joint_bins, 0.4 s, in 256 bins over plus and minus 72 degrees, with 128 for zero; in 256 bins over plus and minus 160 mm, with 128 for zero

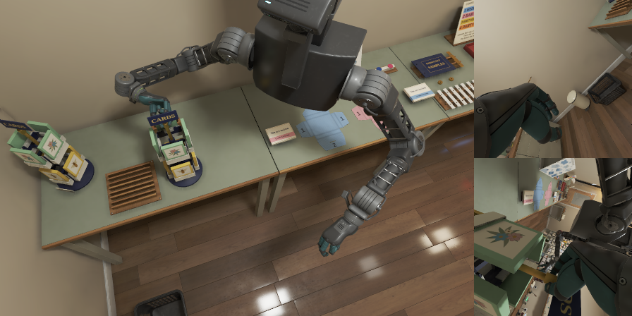R joints -23 43 42 107 130 -104 -153, 345 -402 408, 67 68 -30, -71 70 0, 6, tips 16 32 124, 16 60 125, 6 45 62, -10 43 56. L joints -15 44 6 126 38 -50 -21, 493 335 281, 42 20 -89, -76 60 -22, 24, tips 15 -27 125, 24 -66 126, 6 -66 125, -10 -40 66. Torso joints 552. Base. Camera 794 137 1311, -42 -21 -88, -43 90 -1

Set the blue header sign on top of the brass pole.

128 127 128 128 127 128 127 0 128 128 128 128 128 128 128 128 128 128 128 128 128 128 128 128 128 128 128 65 128 128 128 128 128 128 128 128 128 128 128 128 128 128 128 128
